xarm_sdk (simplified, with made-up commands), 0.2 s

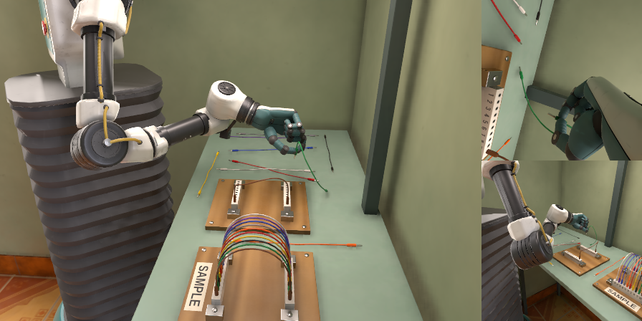R 349 -468 119, 7 -88 -48, 100 8 -1, 0, tips 18 37 106, 19 52 108, 6 45 62, -10 44 56, -22 42 51. Base. Camera -186 -1141 513, 44 78 -44, 87 -49 -1
arm.set_servo_cartesian([349.0, -467.6, 119.3, -179.1, 61.5, 95.3])
arm.set_gripper_position(0)
arm.move_thumb(18.0, 37.0, 106.1)
arm.move_index(19.1, 51.7, 107.8)
arm.move_middle(6.4, 45.4, 62.1)
arm.move_ring(-9.8, 43.5, 55.8)
arm.move_little(-21.7, 42.1, 50.7)
base.move(0.0, 0.0, 0.0)

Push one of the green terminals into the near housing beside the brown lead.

arm.set_servo_cartesian([296.1, -461.1, 104.5, -179.9, 62.8, 91.6])
arm.set_gripper_position(4)
arm.move_thumb(19.5, 49.5, 99.5)
arm.move_index(22.6, 38.7, 97.8)
arm.move_middle(6.4, 45.3, 62.2)
arm.move_ring(-9.9, 43.6, 55.7)
arm.move_little(-21.3, 42.1, 50.8)
